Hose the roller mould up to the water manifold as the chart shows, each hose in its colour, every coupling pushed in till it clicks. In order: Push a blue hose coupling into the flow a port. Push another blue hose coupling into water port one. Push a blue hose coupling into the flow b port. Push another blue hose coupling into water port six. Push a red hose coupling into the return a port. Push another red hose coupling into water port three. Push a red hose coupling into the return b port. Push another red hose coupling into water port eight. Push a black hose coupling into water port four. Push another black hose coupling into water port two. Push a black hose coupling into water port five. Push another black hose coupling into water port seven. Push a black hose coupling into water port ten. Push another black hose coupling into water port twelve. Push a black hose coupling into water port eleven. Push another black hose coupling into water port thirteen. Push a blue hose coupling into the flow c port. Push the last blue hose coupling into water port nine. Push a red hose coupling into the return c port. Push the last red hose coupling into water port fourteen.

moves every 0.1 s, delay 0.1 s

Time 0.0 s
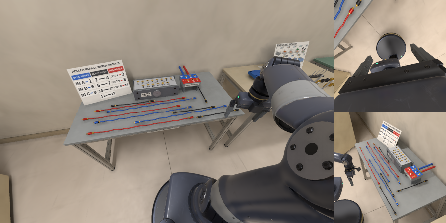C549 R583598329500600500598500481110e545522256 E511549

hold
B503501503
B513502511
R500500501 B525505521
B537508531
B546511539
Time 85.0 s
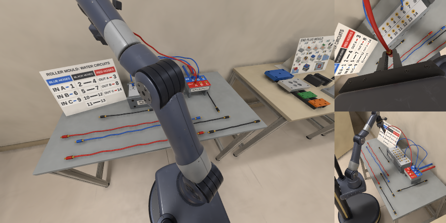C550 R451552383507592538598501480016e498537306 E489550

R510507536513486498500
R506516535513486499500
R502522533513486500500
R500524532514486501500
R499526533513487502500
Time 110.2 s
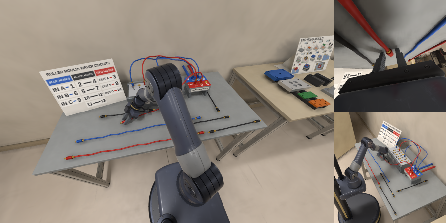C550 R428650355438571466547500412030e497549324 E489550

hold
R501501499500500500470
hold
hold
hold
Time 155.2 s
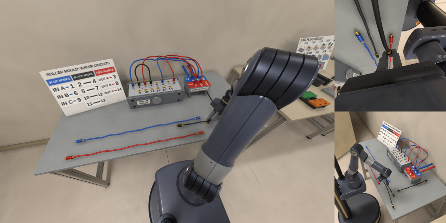C550 R556627343459588475551499414016e547527297 E489550

R469487517508488490500
R467489517508487490500
R467491517509487490500
R468492518510487490500
R468491518510487491500
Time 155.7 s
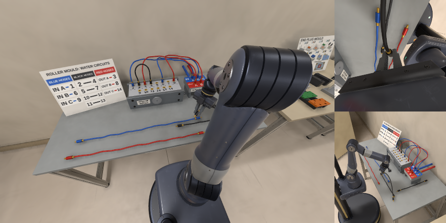C550 R539622353483597483570500429016e536524290 E489550

R468491518510487492500
R468491517511487492500
R468491518511487492500
R469491519511487493500
R469492521512487494500
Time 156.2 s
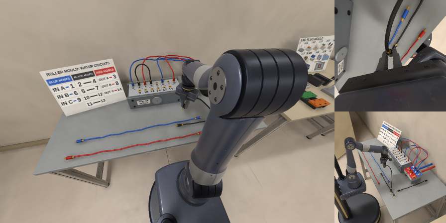C550 R521617363501600500585500448016e530523286 E489550

R470493523512487494500
R472493525513487495500
R474493527513487495500
R476494527513487496500
R477495529513487496500
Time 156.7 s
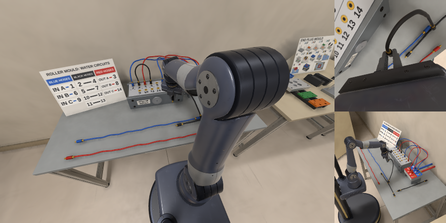C550 R506613376508597525595500470016e526524288 E489550

R479495531513487497500
R480495533514487498500
R483496533514487498500
R484497533514487499500
R484497534514486500500
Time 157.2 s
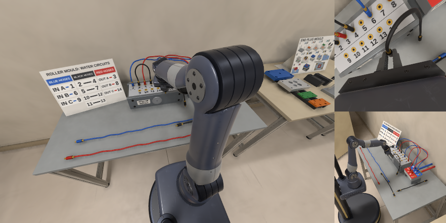C550 R495611394503587549600500494016e522525294 E489550

R484496534514486500500
R485496534514487501500
R484497536514488502500
R482499540511490502500
R481502543508493501500
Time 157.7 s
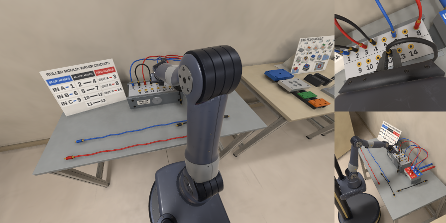C550 R485610414488573567598500517016e519529304 E489550

R484507538504496501500
R489511529
R494511517
R498509507
R501505501
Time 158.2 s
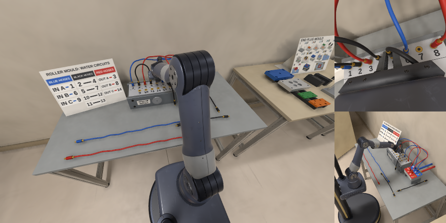C550 R480615427485570569598500521016e515536316 E489550

R501502500
hold
hold
hold
hold
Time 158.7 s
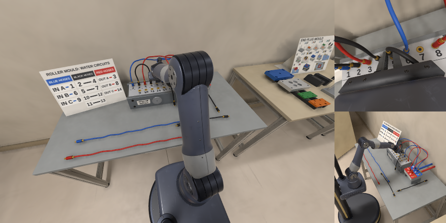C550 R480616428485570569598500521016e515537316 E489550

hold
R502499499
hold
hold
R501499499
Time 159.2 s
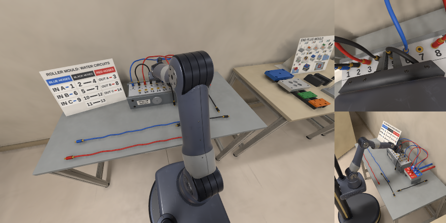C550 R480616428485570569598501521016e515537316 E489550

hold
hold
hold
hold
R501502499
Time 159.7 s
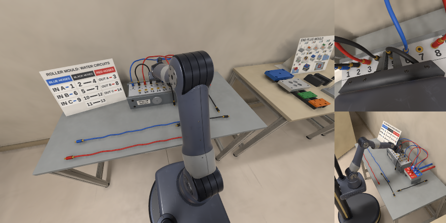C550 R480616428485570569598500521016e515537316 E489550

R501505499
R501506499
R501505499
R500505499
R500504499
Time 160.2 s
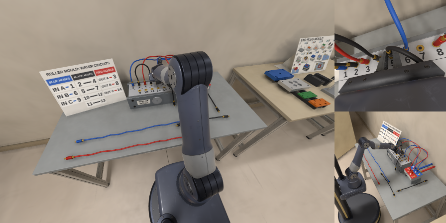C550 R480619427485570569598500521016e515537317 E489550

R501505499
R501506499
hold
R501505499
hold
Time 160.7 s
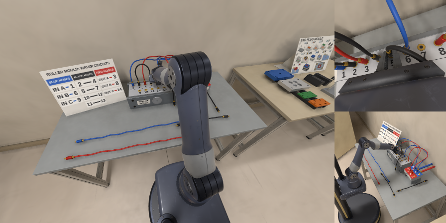C550 R480620428485570570598500521016e514538318 E489550

hold
R501507499
R501512499
R501515499
R501516499
R501514500
